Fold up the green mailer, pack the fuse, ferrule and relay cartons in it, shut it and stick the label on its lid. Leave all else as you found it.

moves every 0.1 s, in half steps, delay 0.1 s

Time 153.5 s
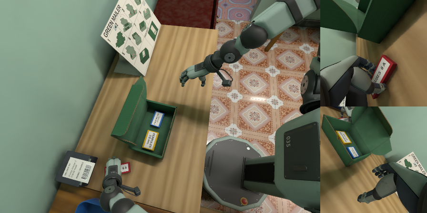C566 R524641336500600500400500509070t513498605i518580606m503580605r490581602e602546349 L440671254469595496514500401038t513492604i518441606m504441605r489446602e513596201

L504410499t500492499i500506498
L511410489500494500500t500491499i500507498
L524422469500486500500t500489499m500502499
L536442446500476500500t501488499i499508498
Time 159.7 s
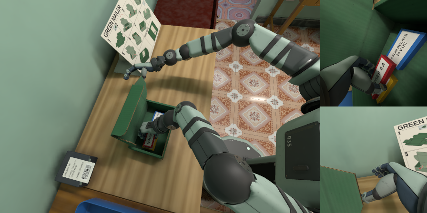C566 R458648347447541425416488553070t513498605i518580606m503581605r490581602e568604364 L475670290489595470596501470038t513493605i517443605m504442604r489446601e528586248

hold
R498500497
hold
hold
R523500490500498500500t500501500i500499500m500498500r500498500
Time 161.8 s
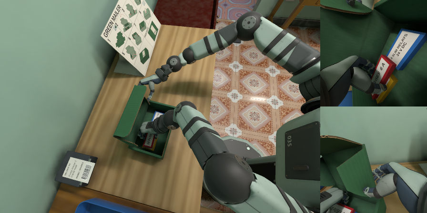C566 R470649324473542413404500530027t512518604i517559606m504557605r489558602e569599364 L475670290489595470596501470038t512493605i517443605m504442604r489446601e528586248

R487500487i500494500m500495500r500495500
R487500490i500494500m500495500r500495500
R487502490i500494500m500495500r500495500
R488502492i500494500m500495500r500495500
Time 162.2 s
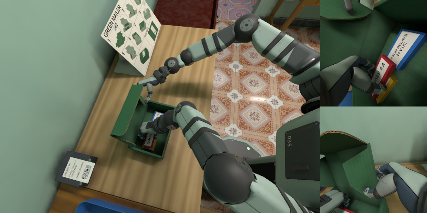C566 R468649323473542413404500530024t512515604i517553606m504552605r489552602e568599363 L475670290489595470596501470038t512493605i517443605m504442604r489446601e528586248

Ri500494500m500495500r500495500
R493500495t501501500i500493499m500495499r500495500
Ri500493499m500494499r500495500
Rt502511499i500494498m500498499r500494500
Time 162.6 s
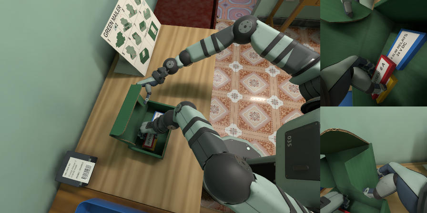C566 R467649322473542414405500530018t512514604i518546606m504544605r489545602e567599362 L475670290489595470596501470038t512493605i517443605m504442604r489446601e528586248

Rt503529492i499487494m500495497
Rt506542481i498480488m500492494
Rt506539479i498478486m501491494
R497500500t505533482i498476486m501489495r500499500
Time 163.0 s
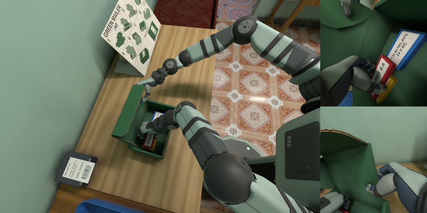C566 R467649322473542413405500530001t513529602i518543604m504541603r489541602e567599362 L475670290489595470596501470038t512493605i517443605m504442604r489446601e528586248

Ri497473485r500497500
Rt502525489i498479490m498490496r500498500
R500500500t501510497i499494497m500498498r500500499
R502500506t500501499i500502499m500502499r500502500
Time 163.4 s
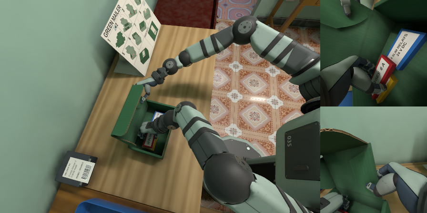C566 R466649322473542414405500530001t513527603i517541605m505540604r489539602e567599362 L475670290489595470596501470038t512493605i517443605m504442604r489446601e528586248

R507498522t500501499m500502499r500503500
R511496543i501501499m501501499
R519494556504502499500t500501499i500501499m500501499r500502500
R526488559510500497500t500499500i500503500m501503500r500504500
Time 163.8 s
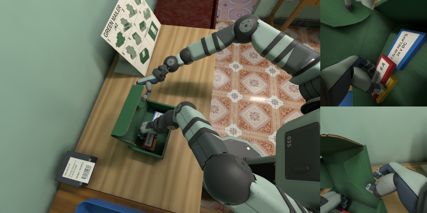C566 R469649328473543414405500530005t513526603i518545604m506543603r489542602e570599365 L475670290489595470596501470038t512493605i517443605m504442604r489446601e528586248

R533478558519500492500t500493501i500510501m501510501r500508500
R539472556527500492500t499489501i500515501m500512501r500514500
R538470549528500490500t499486502i500516501m499516502r500519500
R532476541524500491500t500486501i500515500m499514501
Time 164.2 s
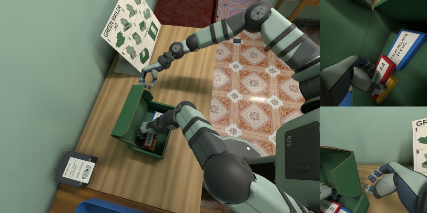C566 R476644341475556421405499530023t513519603i518556605m506554604r489553602e578587369 L475670290489595470596501470038t512493605i517443605m504442604r489446601e528586248

R517486525516500495500t500491501m498512501r500512500
R505496506t500496500i500505500r500507500
Rt500501500
hold
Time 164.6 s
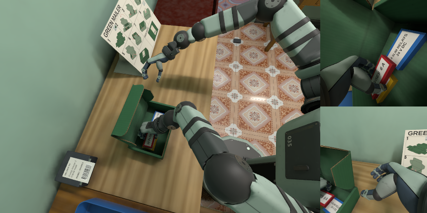C566 R480642346476564427405500531046t513509604i518568605m504568605r489568602e581583369 L475670290489595470596501470038t512493605i517443605m504442604r489446601e528586248

Rm499501500 L505522496t501490499i500505499
L502512499t500497500i500502500r500500501
L500500500t500501500i500499500m500499500r500499500
L500498500
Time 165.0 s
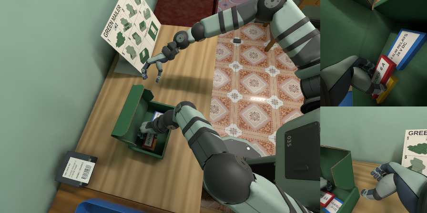C566 R480642346477564427405500530046t513510604i518568605m503568605r489569602e581583369 L475670290490595470595500470040t512495604i517442605m504442604r489446601e528585248

Li500499500m500498500r500498500
Lt500501500i500498500m500498500r500498500
Lt500502500i500497500m500497500r500496500
Lt500505500i500491500m500491500r500491501
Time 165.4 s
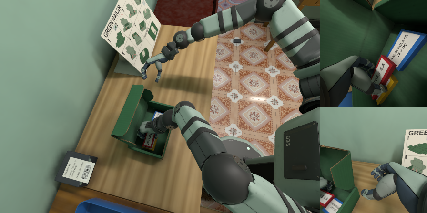C566 R480642346477564427405500530046t513510604i518568605m503568605r489569602e581583369 L475670290490595470595500470043t512496604i517440605m504439604r489443601e528585247

Lt500507500i500485500m500486501r500484501
Lt500508500i500484500m500485501r500481501
L502498496503500500500t500506500i500488500m500488500r500484500
L507484492516500500500t500503500m500493500
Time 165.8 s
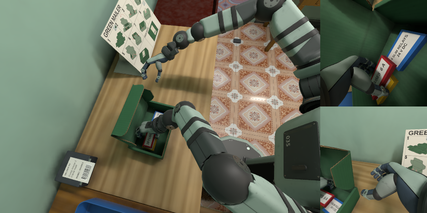C566 R479642346477564427405500530046t513510604i518568605m503568605r489569602e581583369 L475670290490595471595500470069t512504604i518423605m504424605r489424602e528585247

L510468490531502501500t500499500i500497500e472470433
L513458487537502501500
L516456485537502504500t500497500
R502498499 L528446480533502512500
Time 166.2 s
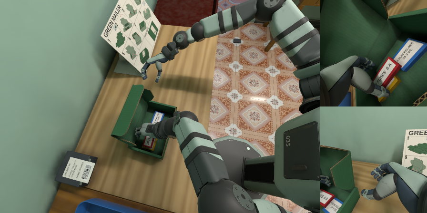C566 R479642346477564427405500530046t513510604i518568605m503568605r489569602e581583369 L477662288488599495595509469071t512503605i518420605m503420605r489420602e523577231

L543440471525502519500
L553446448514502517500t500499500
L550460425505506509500
L525476412499516498500e502480389
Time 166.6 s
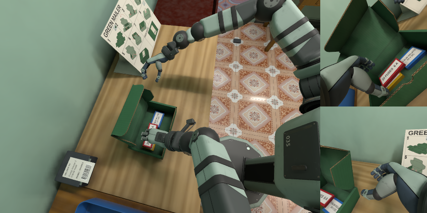C566 R480642346477564427405500530046t513510604i518568605m503568605r489569602e581583369 L488650277478597508592523467069t512501605i518420605m503420605r489420602e525566217

L496490404495526491500e497504354
L480496404493534488500e506522340
L475496410493536488500e517534354
L474498421493536491500e522538383
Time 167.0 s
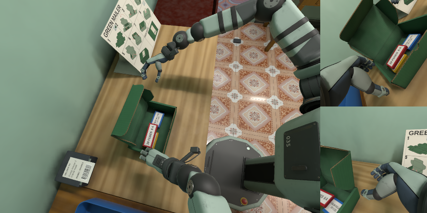C566 R479642346477564427405500530046t513510604i518568605m503568605r489569602e581583369 L484649259486599507584515448069t512501605i518420605m503420605r489420602e526569185

R504494499 L471498434493538495500e521534414
R506472495510504503500 L464500452493538498500
R507444489519510505500 L461504470492536503500
R508424484528512506500 L460508485492536506500
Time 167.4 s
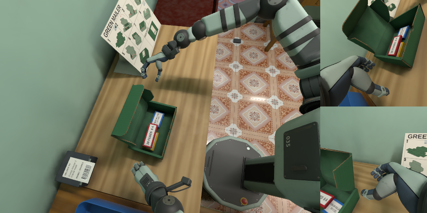C566 R480636345473569433406496534046t513510604i518568605m503568605r489569602e584577368 L476650248489599505567511427069t512501605i518420605m503420605r489420602e530575172

R508418481531514506500e523432474 L461508495493536508500
R505416481533514507500 L460508504494536512500
R500422477533512507500 L460510511494536512500
R479434463534510504500 L459510512494534512500
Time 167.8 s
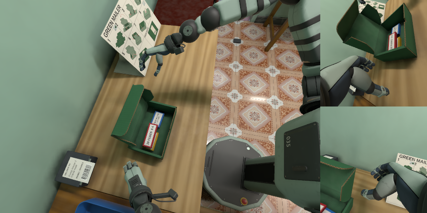C566 R479617341463582457411481540046t513510604i518568605m503568605r489569602e588562361 L466652249482598504541511409069t512501605i518420605m503420605r489420602e526577175

R455450449533508500500 L457508511494534512500
R437464440532506498500 L457510511494536512500
R431474435532504498500 L457510511496536514500
R431482429532502495500 L457510511496534514500
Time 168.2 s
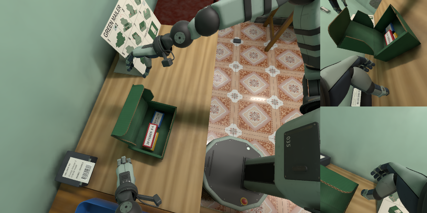C566 R467611330463590476412474538045t513510604i518568605m503568605r489569602e576554342 L457654252475597505518510402069t512501605i518420605m503420605r489420602e521580183

R438486424532502495500 L460508511494534512500
R451498416531502491500 L460508511494534512500
R466512412530500486500 L459508512494534512500
R477518419527500486500 L459508512494534512500
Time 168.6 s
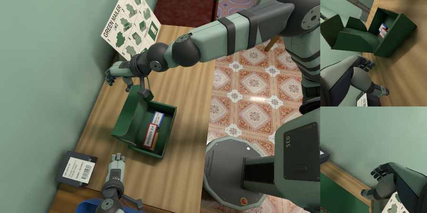C566 R456611313470595497409472532045t513510604i518568605m503568605r489569602e563557317 L447656254468594509491506401069t512501605i518420605m503420605r489420602e517586193

R483516434524500489500 L463506511494532512500
R493508462513500494500 L481504508496520508500
L497500505
R505496503
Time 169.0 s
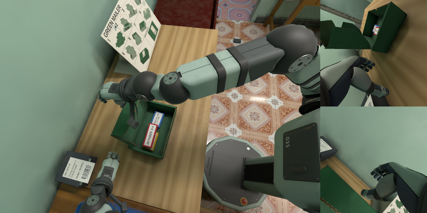C566 R453613303475597508408474529045t513510604i518568605m503568605r489569602e559562305 L441657256465593511476502403069t512501605i518420605m503420605r489420602e514592201

R505496503500500500500
hold
hold
hold
